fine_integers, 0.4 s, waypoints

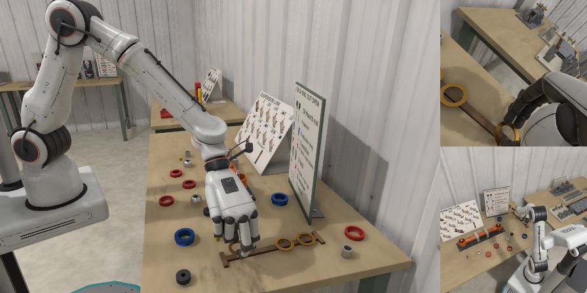R 442 -440 50, 0 0 -100, -15 -99 0, 27, tips 21 43 176, 33 90 178, 9 94 179, -14 59 83, -31 58 75. Base. Camera 115 -902 549, 48 79 -38, 85 -53 -3
44190,-44001,5018,-31293,2432,23,2710,2100,4340,17638,3326,8956,17756,890,9405,17908,-1427,5916,8281,-3094,5820,7487,0,0,0

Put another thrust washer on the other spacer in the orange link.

47864,-36668,8249,-31360,435,92,1246,2291,5692,17284,3306,8514,17659,815,8422,17510,-1461,6053,8071,-3006,5942,7247,-13,17,0
